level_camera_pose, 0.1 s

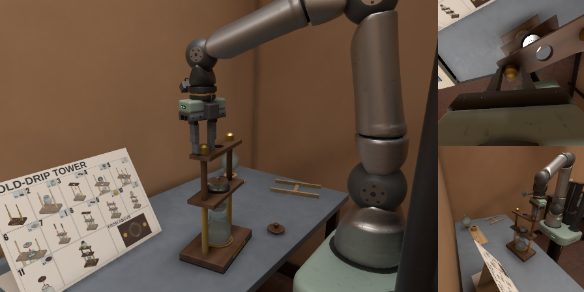R -40 214 767, 0 100 0, 77 0 64, 38. Base. Camera 550, 0 27 96, 100 0 0
R490554442500600500577500564038 B500500500

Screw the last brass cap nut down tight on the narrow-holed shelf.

hold
